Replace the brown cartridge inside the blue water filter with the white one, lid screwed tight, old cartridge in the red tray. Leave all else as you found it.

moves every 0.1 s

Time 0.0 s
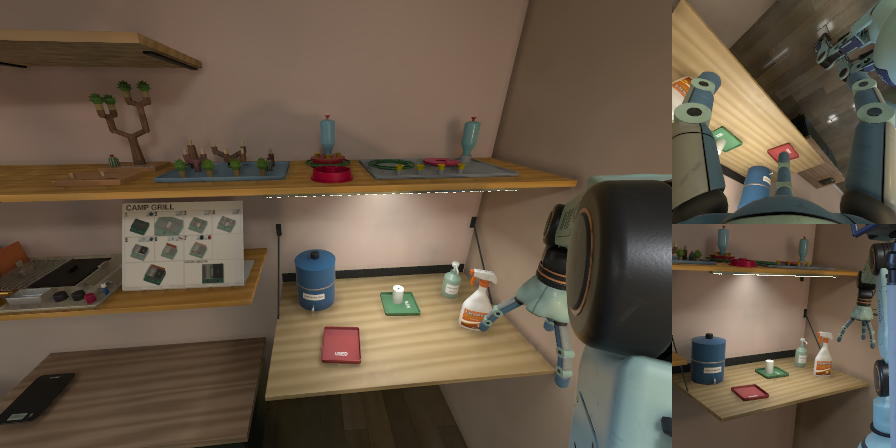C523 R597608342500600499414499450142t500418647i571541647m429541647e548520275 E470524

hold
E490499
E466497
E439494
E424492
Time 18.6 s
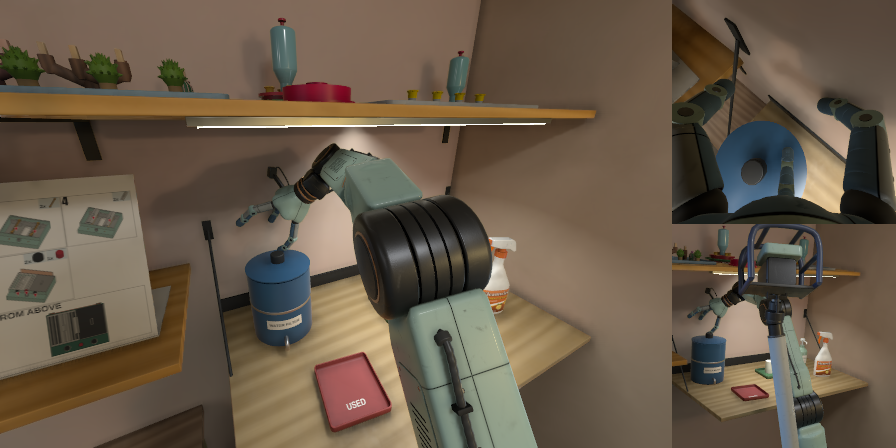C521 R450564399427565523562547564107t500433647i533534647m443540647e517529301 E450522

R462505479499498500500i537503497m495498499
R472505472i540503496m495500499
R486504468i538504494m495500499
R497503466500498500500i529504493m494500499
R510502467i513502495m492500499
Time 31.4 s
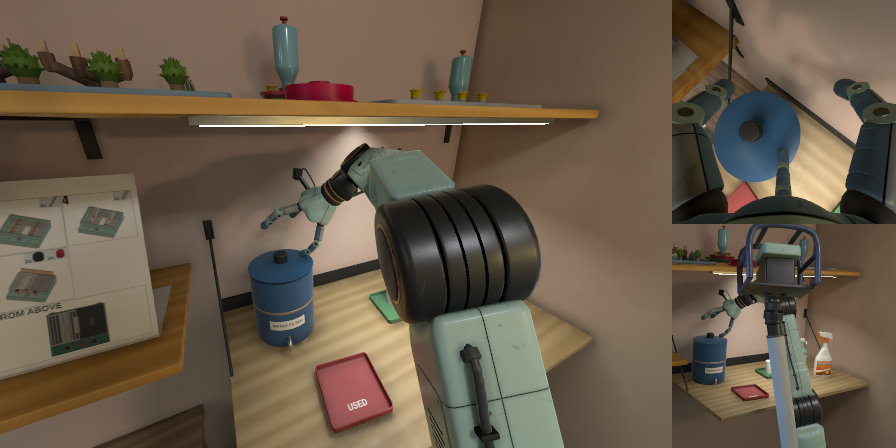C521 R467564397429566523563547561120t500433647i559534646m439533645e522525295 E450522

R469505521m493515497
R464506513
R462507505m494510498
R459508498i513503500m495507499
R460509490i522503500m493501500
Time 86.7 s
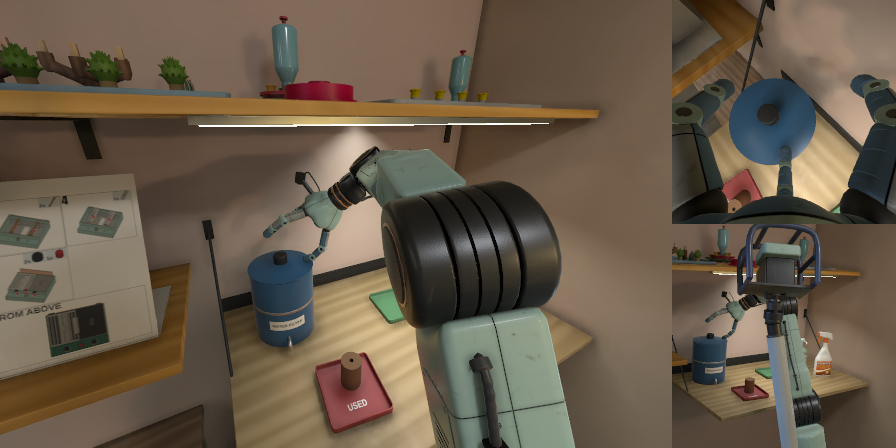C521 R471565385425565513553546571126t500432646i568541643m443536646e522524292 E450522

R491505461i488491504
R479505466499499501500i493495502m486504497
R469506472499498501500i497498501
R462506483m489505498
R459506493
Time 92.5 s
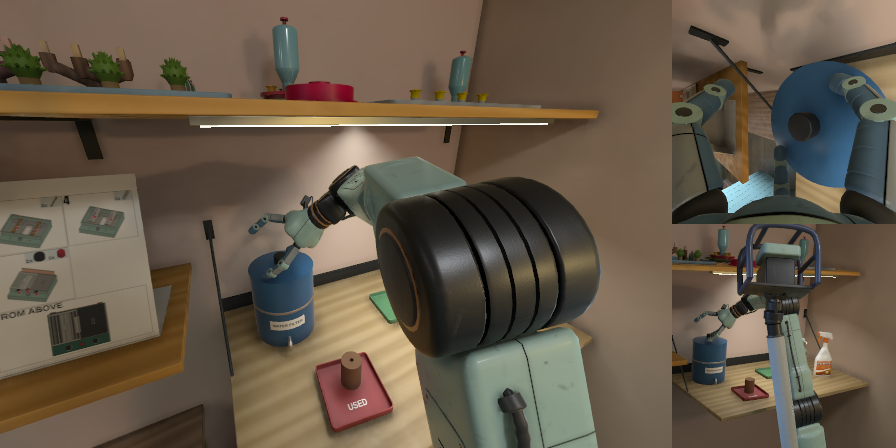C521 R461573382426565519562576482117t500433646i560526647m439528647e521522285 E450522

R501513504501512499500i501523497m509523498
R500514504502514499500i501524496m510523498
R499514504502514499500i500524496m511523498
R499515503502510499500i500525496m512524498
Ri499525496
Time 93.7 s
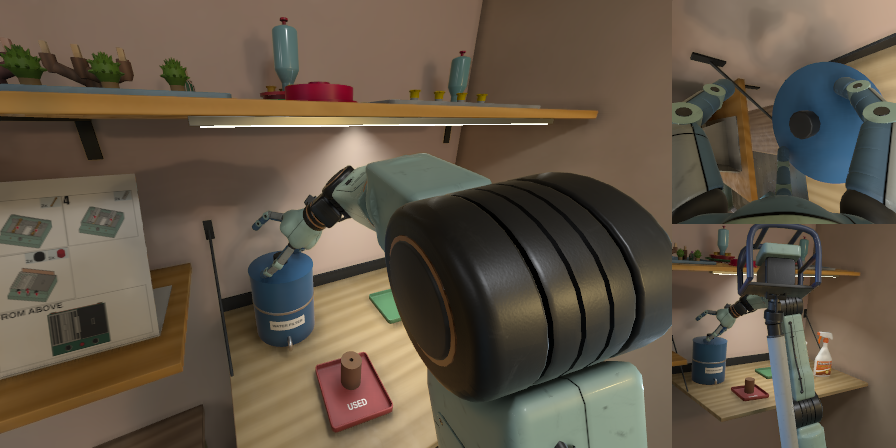C521 R461571382431565533558576471120t500433646i560533646m441533647e521520278 E450522

R499510504i497525495m513524497
R499503503i496525495
R500498502
R504495500i496519496m513518497
R513493495i496513497m510511498
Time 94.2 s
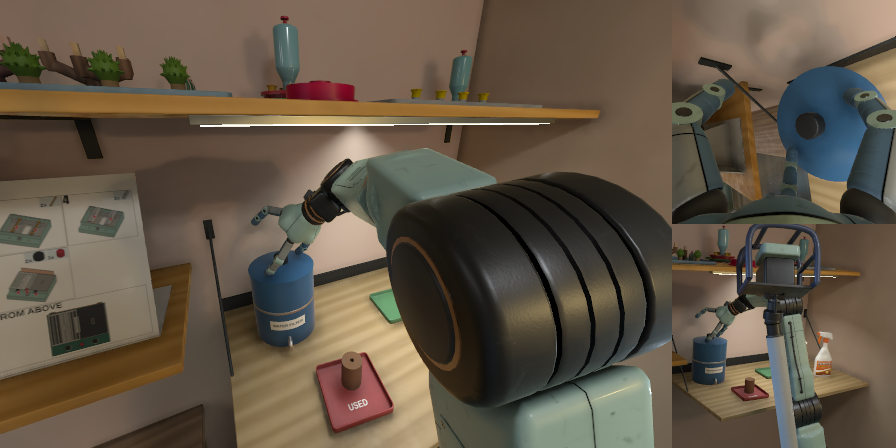C521 R461568382432565534558576470127t500432646i556551644m447548646e522520276 E450522

R522492490i497506499m506505498
R532492484i499493502m502500499
R537494481i502483504m492486502
R537496480i503482503m489483502
R533496482i502487502m491485501
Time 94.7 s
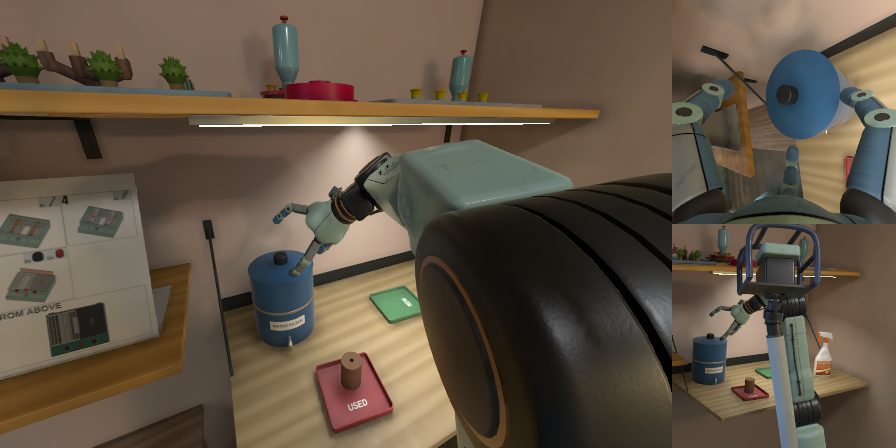C521 R478565374432565535558576471121t500432646i556543646m447542646e523518266 E450522

R525497487i502491501m495492500
R516498492
R508500496
hold
hold
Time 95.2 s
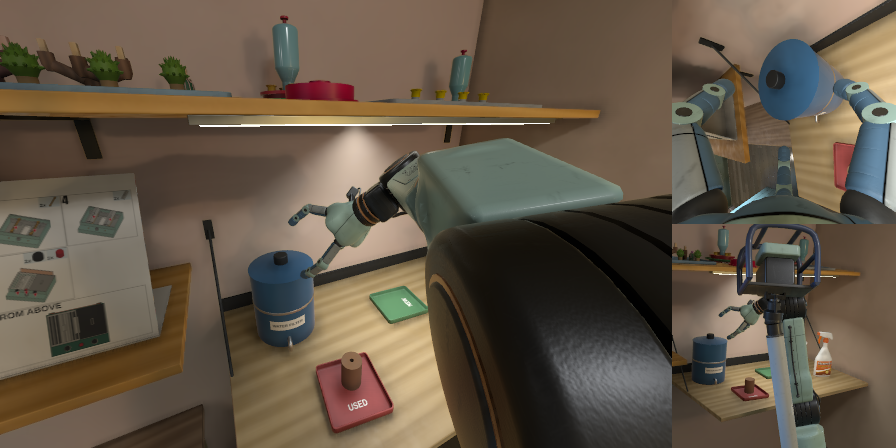C521 R486564370432565535558576471119t500432646i558534647m442534646e522518262 E450522

hold
hold
hold
hold
hold
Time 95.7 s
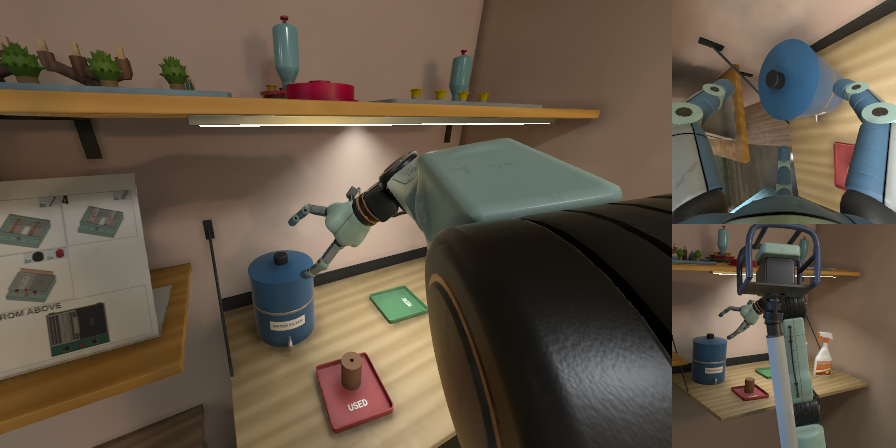C521 R486564370432565534558576471119t500432646i558534647m442534646e522518262 E450522

hold
hold
hold
hold
hold
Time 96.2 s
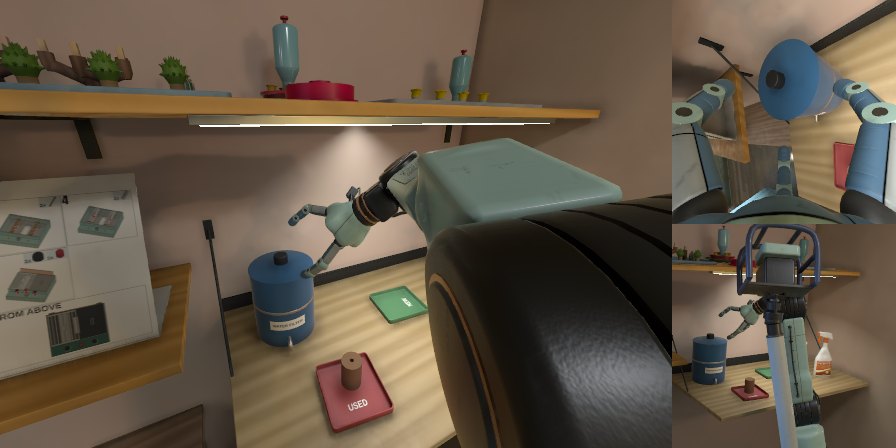C521 R486564370432565534558576471119t500432646i558534647m442534646e522518262 E450522

done
